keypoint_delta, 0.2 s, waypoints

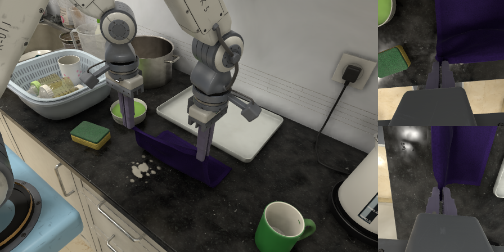R 59 421 416, 0 100 0, 61 -1 79, 4. L -122 430 522, 0 100 0, 79 0 -61, 2. Camera 561, 4 64 77, 100 -7 0

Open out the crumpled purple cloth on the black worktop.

R477549470503499504498500497 L475543469504501496497501501
